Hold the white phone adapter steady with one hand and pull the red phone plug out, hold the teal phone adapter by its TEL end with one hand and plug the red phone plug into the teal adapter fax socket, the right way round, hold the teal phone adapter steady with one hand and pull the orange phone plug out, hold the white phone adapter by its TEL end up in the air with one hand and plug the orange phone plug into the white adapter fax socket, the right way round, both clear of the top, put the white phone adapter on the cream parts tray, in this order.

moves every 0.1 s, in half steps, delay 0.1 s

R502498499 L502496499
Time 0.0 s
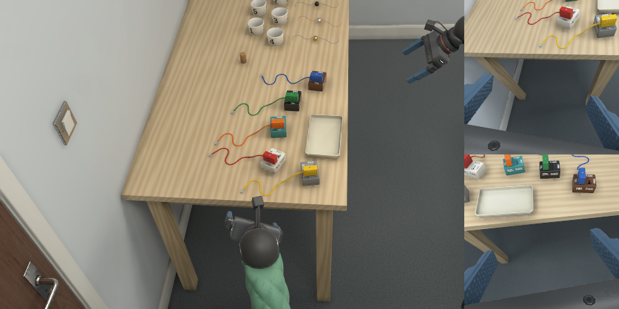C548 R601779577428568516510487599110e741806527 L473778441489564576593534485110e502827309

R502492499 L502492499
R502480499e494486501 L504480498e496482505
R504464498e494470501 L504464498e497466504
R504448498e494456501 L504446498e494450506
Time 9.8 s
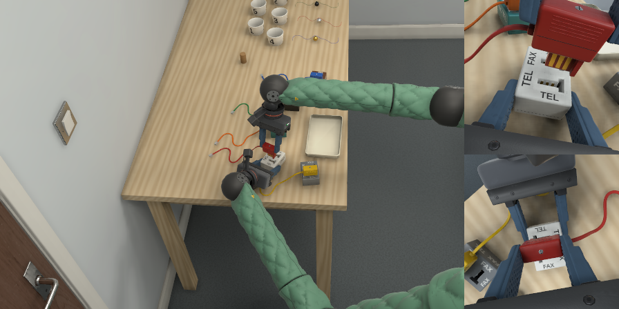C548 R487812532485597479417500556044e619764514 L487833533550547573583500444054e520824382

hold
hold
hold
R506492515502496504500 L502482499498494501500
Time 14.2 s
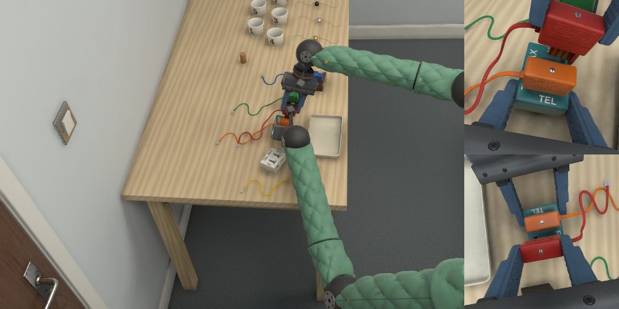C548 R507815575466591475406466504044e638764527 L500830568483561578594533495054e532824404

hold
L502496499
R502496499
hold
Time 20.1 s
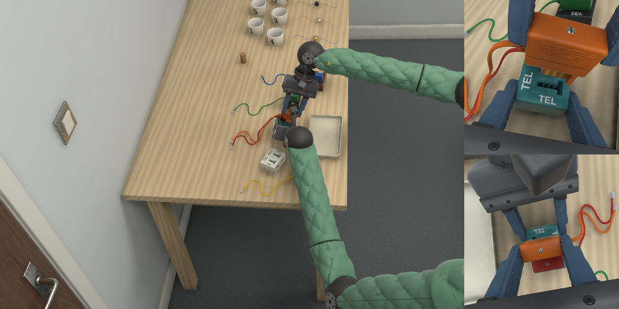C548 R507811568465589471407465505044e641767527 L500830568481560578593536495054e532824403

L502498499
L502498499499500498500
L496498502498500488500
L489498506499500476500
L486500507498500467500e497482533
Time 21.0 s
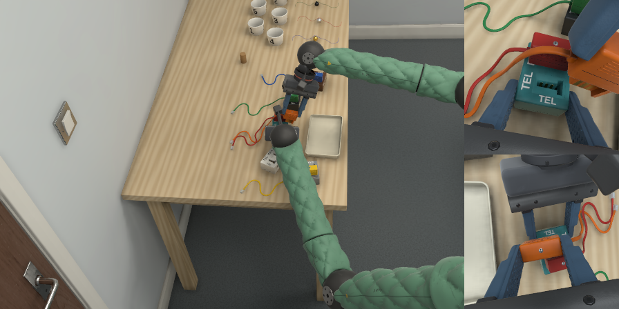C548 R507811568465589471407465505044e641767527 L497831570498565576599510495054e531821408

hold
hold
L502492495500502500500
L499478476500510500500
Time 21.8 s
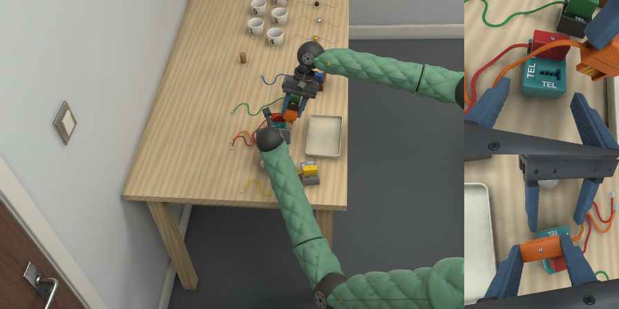C548 R507811567465589471406466508044e641767527 L494826562513564575598500483072e524819402

R479492457496526484500 L474474399499538498500e451484447
R478492455494526485500 L470476400499536498500e453480450
R478490455494524485500 L474480408500534500500
R481492456495524482500 L478486419500530500500
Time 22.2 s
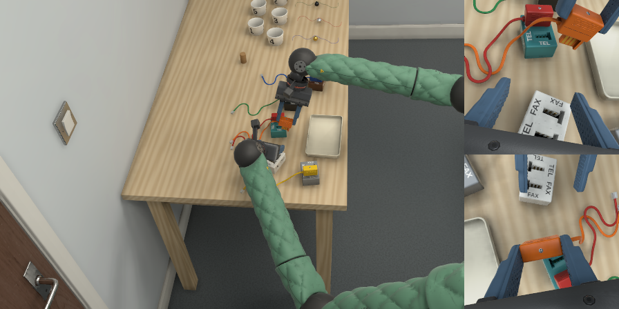C548 R502810558470592474406477526044e636766525 L488820541532565569591500458072e513817388

R480492454495526482500 L480490432500524500500
R478492455496526484500 L489492458499514498500
R478490455494524485500 L498494483
R481490456494524485500 L504496498500502500500
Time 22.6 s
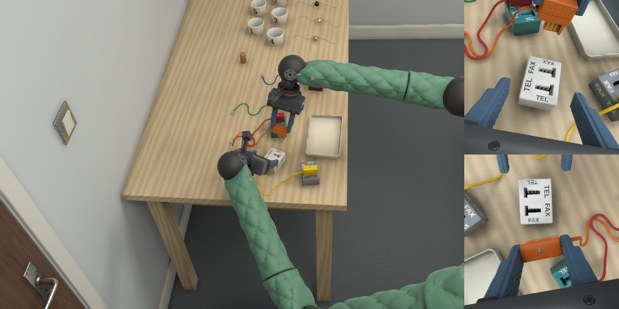C548 R497809549477594476410490543044e630765522 L483819528543564563583500444072e507815380

R483492459495524487500
R490494472498514492500
L502496499
hold
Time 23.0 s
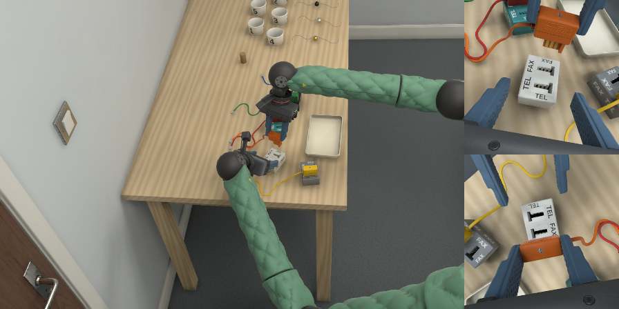C548 R492808541482595476417499556044e624763519 L483819528544564563582500443072e507815380

R504496500500500500500
L503500501500500500496
L506524506
L511548512498500501494e519512524
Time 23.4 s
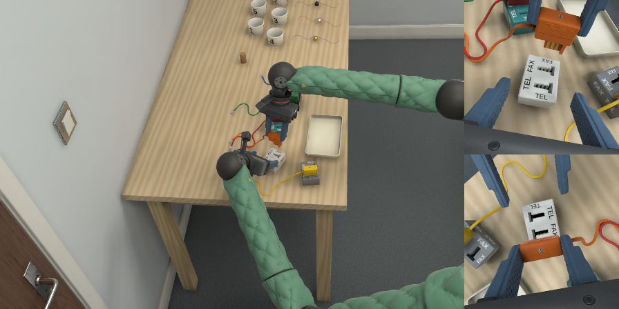C548 R492808541483595476417499556044e624763519 L483819528544564563582500443072e507815380

L517558520
L521548527
L521536527
L518526522
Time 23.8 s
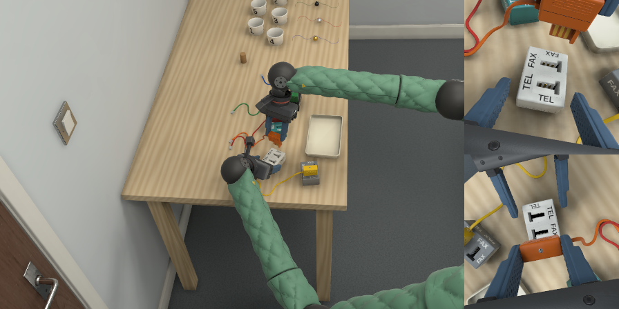C548 R492809541483595476417499556044e624763519 L486829532544565562582499443068e511817383

L511512512
hold
L502496499
L502496499500500500460
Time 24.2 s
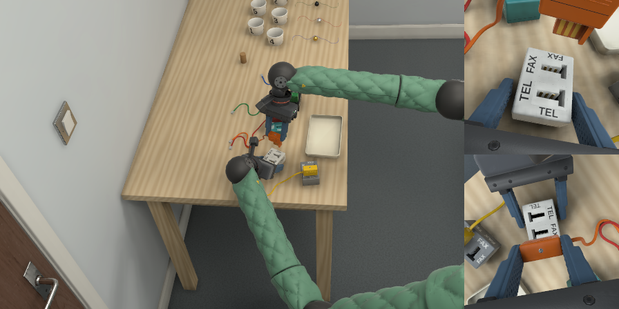C548 R492808541483595476417499556044e624763519 L488833535543565563582500443066e512818385

L502496499500500500460
L502496499500500500460
L504496498501500502460
L504496498501500502490
L502496499500500500490
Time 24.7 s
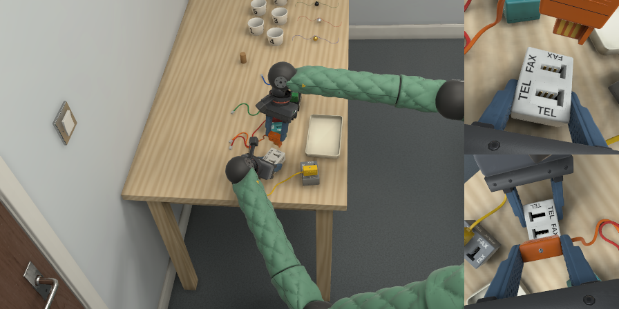C548 R492809541483595476417499556044e624763519 L488833535543565563582500443054e512818385

L502496499500500500490
hold
hold
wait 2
R510476502500498500500 L511468503500496500500
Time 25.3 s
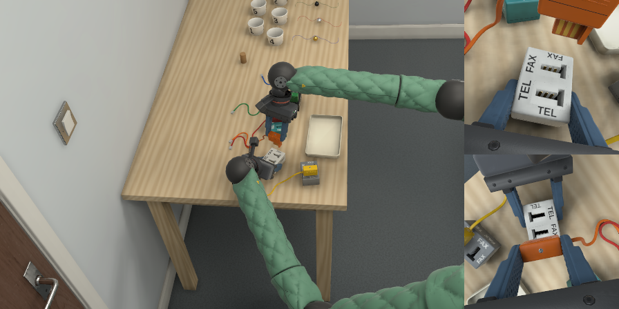C548 R492808541483595476417499556044e624763519 L488833535543565563582500443054e512818385

R519456506500492500500e487484498 L522440511500490500500e503496519
R532442513500490500500 L537424519500488500500e509498525
R542448516499488498500 L551428523500488500500e513500529
R547456520499488498500 L554436526500488500500e511500530
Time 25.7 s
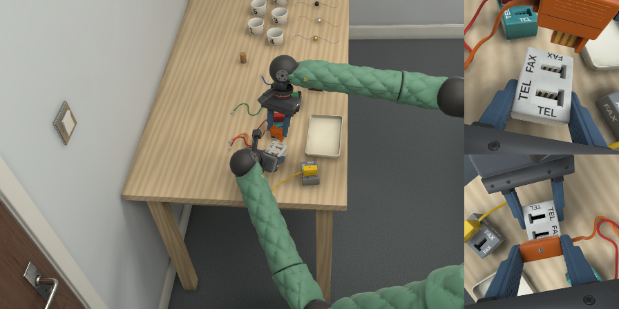C548 R495802542484596475415499552044e626762521 L492824537540565565585500448054e513818386

R546466519500490500500 L552446525500490500500e511500530
R541476517498492501500 L543460521500492500500e513502529
R533482512498494501500 L535468515502494499500
R522488507500496500500 L523480508
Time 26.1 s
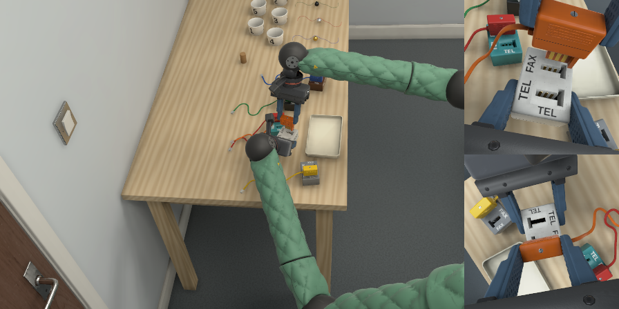C548 R504795546486595474411500546044e633761526 L501814542535565568589500454054e515819389

hold
hold
R502496499
hold
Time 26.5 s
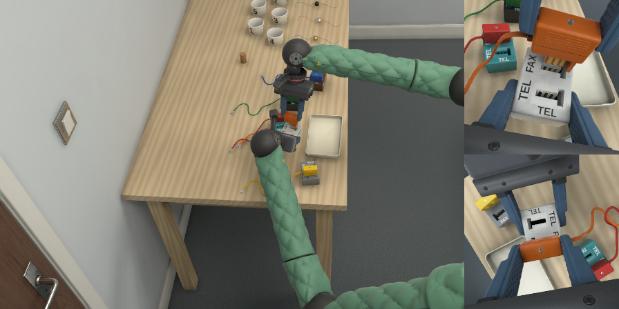C548 R506794547486595474411500545044e635761527 L504812543534564568590500455054e516819390

hold
R504504498
R502510499500502500500 L502496499
R502514499
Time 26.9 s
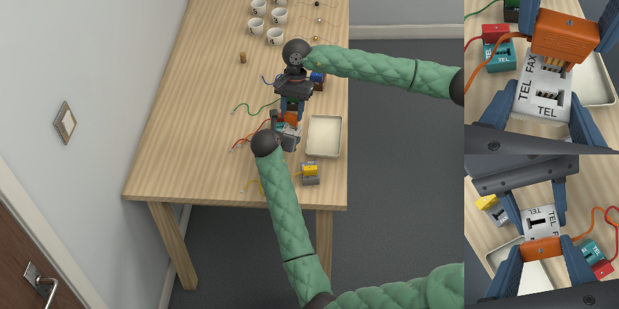C548 R507795547486595474411500545044e635761527 L504812543534564568590500455054e516819390

R502512499
R502516499
R502518499
R504522498498500501500 L504494500502500499500
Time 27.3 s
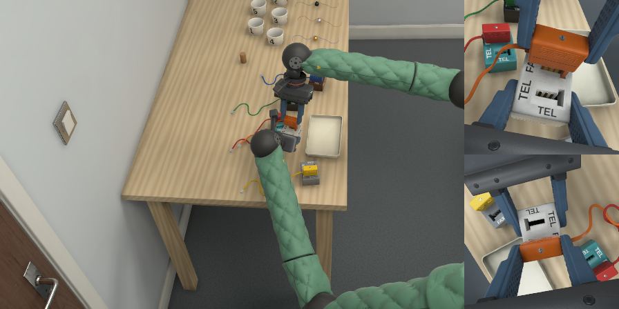C548 R506799547486595473411500546044e635762526 L504812543534565568590500455054e516819390

R504526498 L503490501506500499500
R503528496498500501500 L503492501507500496500
R503528496 L503488501507500496500
R503524496
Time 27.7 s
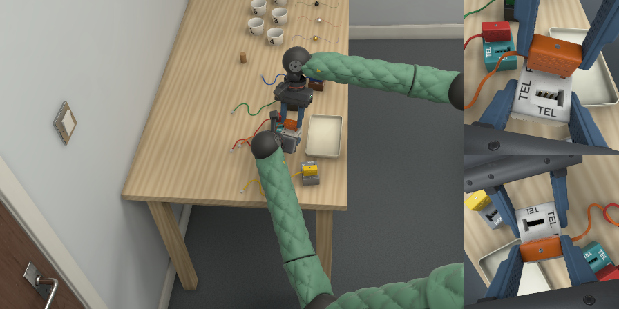C548 R506803548486595472411501546044e635763526 L504813543534564569590500456054e517819390

R503514496
R503496496 L504482498503500501500
R503482496502500499500 L503482496499500503500
R503482496 L501486497498500501500
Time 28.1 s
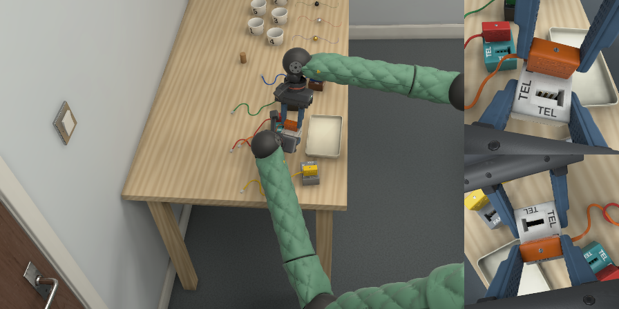C548 R506802548486595473411500546044e635764526 L504813543534565569590500456054e516819390

hold
L502500499
hold
R504494498500500500521
R504494498
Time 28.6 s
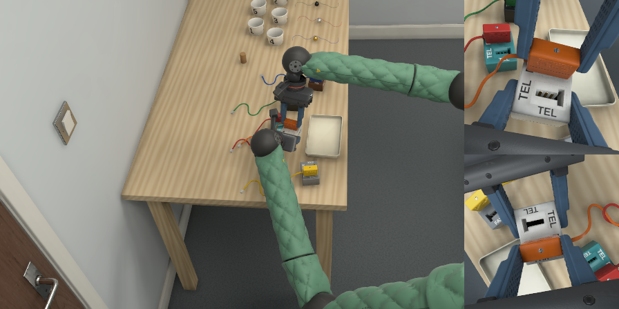C548 R506801547487595473411500546044e635763526 L504812543534565568590499456054e516819390

hold
hold
R507492501
R522472511
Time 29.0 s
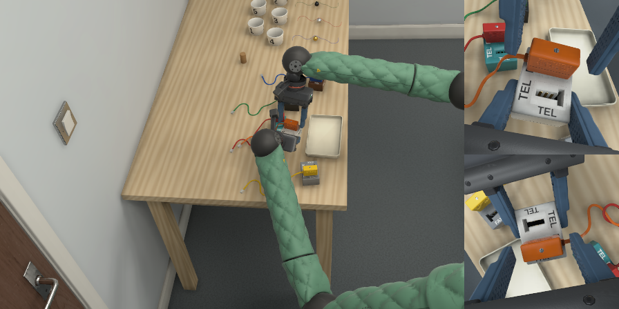C548 R506801547487595473411500546065e635763526 L504812543534565568590500456054e516819390

R543450522 L507496501
R566448531e539494522 L523500508501496502500
R581462529e551506523 L542504519501490502500
R586480529 L563514530500482500500
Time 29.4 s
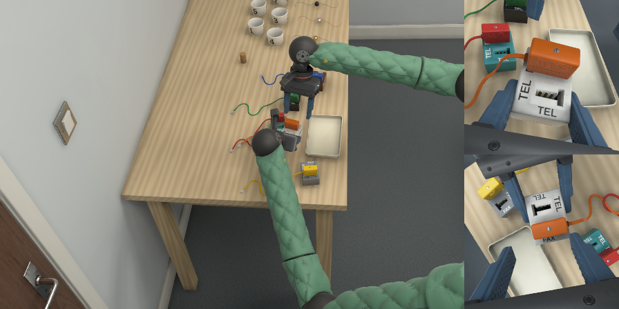C548 R514794551486596474411500546065e642762530 L505812544533565568590500457054e516819391

R580486528 L578522540500476500500e560530532
R571494523 L583530542500474500500e572536534
R559496518 L583536542501476502500e577536534
R535496511 L571540535501480502500
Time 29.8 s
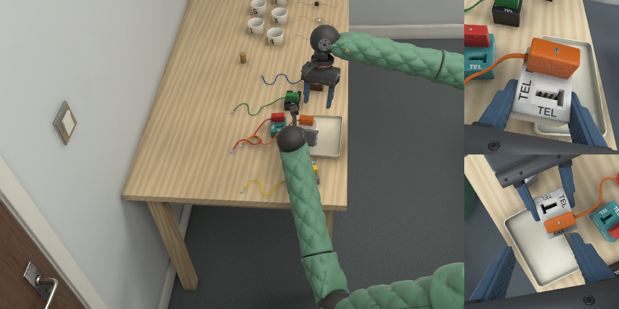C548 R530791557486595474411500546065e656764535 L520817551522565572596500471054e527825394

L560542527501484502500
R504496498 L544544520502490499500
L530542514
L519536506
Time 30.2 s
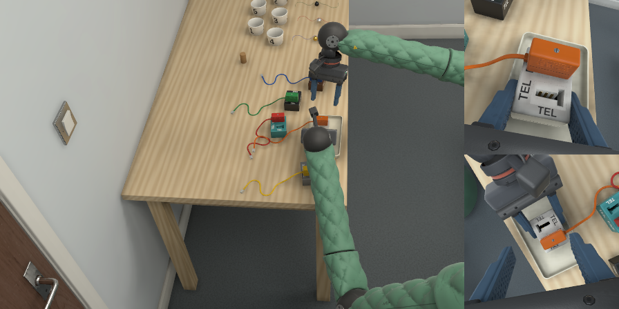C548 R534791558486595473411500546065e660765536 L532826557513565575598501482054e539831397

L509526500
R502496499 L504512498
hold
hold
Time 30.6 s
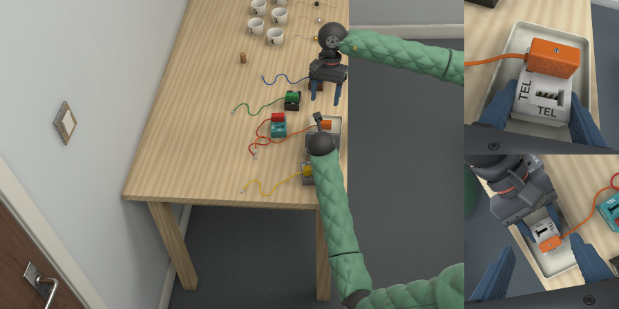C548 R534791558487595473411500546065e660765536 L534832558514564575598500482054e541832396

hold
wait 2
R498498496
hold
hold
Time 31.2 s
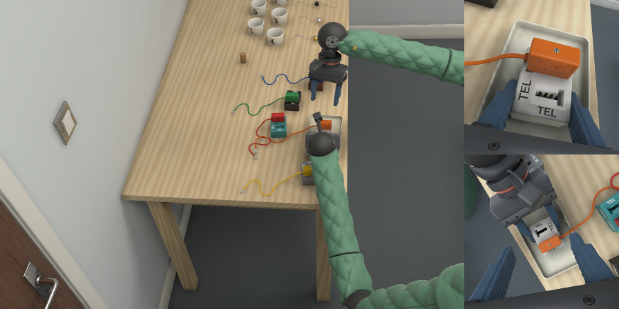C548 R534791558487595473411500546065e660765536 L534832558514564575598500482054e542832396

R502496499
hold
L500500500498500501514
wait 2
L501496497
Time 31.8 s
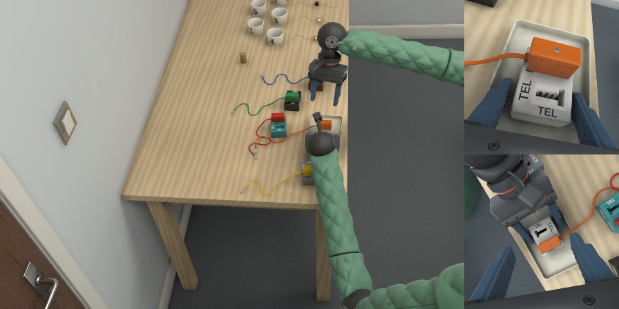C548 R534791558487595473411500546065e660765536 L534833559514565575598500482068e541832397

L502492495
L500472487
L498448479e491494505
L496426471e486492503
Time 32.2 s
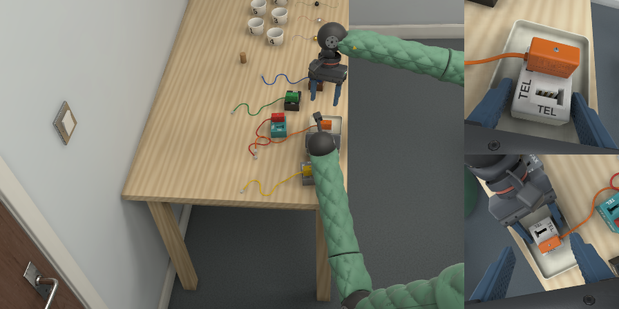C548 R534791558487595473411500546065e660765536 L534831558513565575598500482068e541832396

L497420468e481490503
L497420468e478486505
L496424471e479486507
L498434474e481488508
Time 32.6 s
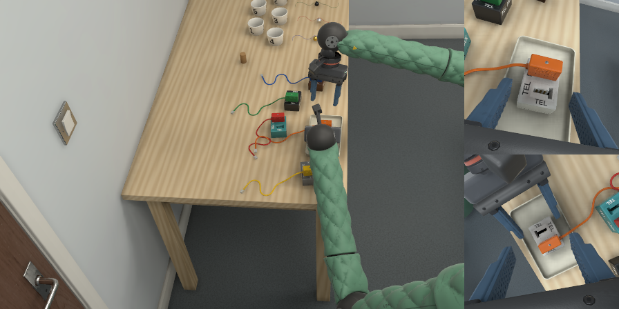C548 R534791558487595473411500546065e660765536 L533816551513565575598500482068e537831395

L498444479e484488508
L500466487e491492509
hold
L504496498
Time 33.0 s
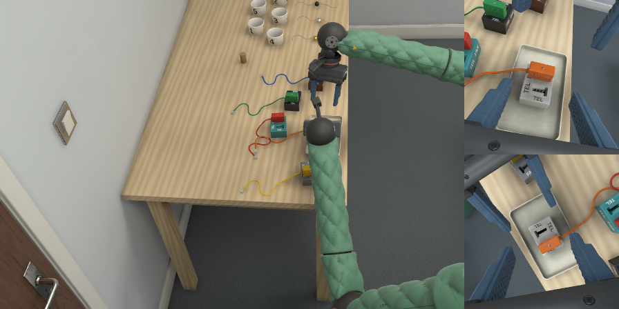C548 R534791558487595473411500546065e660765536 L532806547513565575598500482068e534829395

R502496499
hold
L502496499
hold
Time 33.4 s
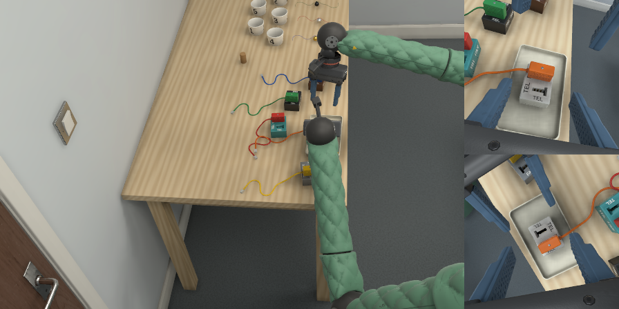C548 R534791558487595473411500546065e660765536 L532805547513565575598500482068e534829395

hold
hold
hold
hold
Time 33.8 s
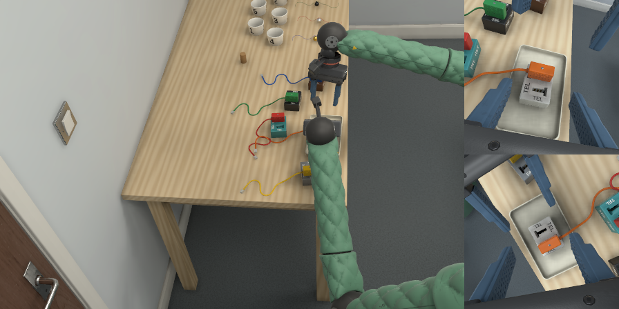C548 R534791558487595473411500546065e660765536 L532805547513565575598500482068e534829395

done
